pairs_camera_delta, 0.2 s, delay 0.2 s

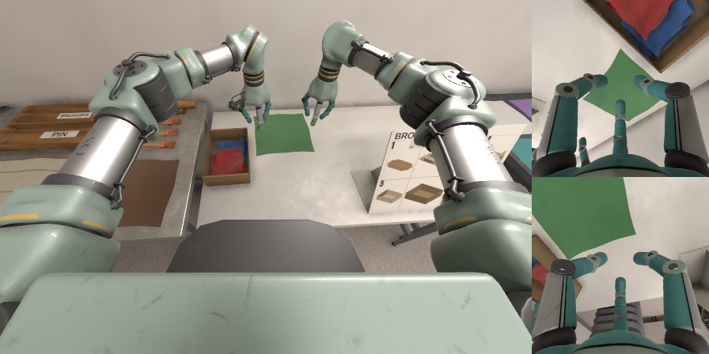R 182 -225 663, -3 52 85, 70 62 -36, 44, tips 0 -30 146, 26 15 147, -26 15 147. L -30 -205 650, 3 52 86, -96 -22 16, 44, tips 0 30 147, 26 -15 147, -26 -15 147. Base. Head 0 57. Camera 1422, 0 -54 -84

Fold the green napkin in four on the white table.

R: position x=+13 y=+1 z=+4 rotation rx=-0.1 ry=-0.3 rz=+0.4 thumb thumb_x=+0 thumb_y=+0 thumb_z=+0 index index_x=+0 index_y=+0 index_z=+0 middle middle_x=+0 middle_y=+0 middle_z=+0 | L: position x=+12 y=+0 z=+1 rotation rx=-0.1 ry=-0.3 rz=+0.4 grip=-1 thumb thumb_x=+0 thumb_y=+0 thumb_z=+0 index index_x=+0 index_y=+0 index_z=+0 middle middle_x=+0 middle_y=+0 middle_z=+0 | base forward=+0 left=+0 turn_left=-0.1
